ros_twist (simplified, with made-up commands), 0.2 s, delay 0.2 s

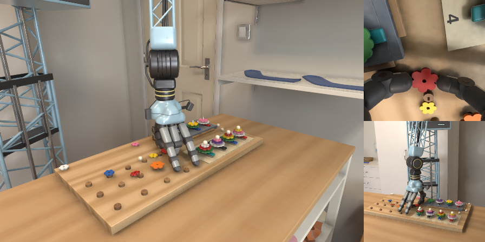R 633 -93 26, 0 0 -100, 73 -68 0, 32, tips 0 -28 158, 30 124 157, 0 27 160, -30 122 160. Camera 895 -757 373, -28 90 -32, 95 30 -1

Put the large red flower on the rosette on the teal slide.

twist: {linear: {x: 0.000, y: 0.000, z: 0.016}, angular: {x: 0.00, y: 0.00, z: 0.00}}
gripper: {position: 0.027}
thumb: {thumb_x: 0.000, thumb_y: 0.009, thumb_z: 0.001}
index: {index_x: 0.000, index_y: -0.026, index_z: 0.021}
middle: {middle_x: 0.000, middle_y: -0.006, middle_z: -0.004}
ring: {ring_x: 0.000, ring_y: -0.041, ring_z: 0.036}
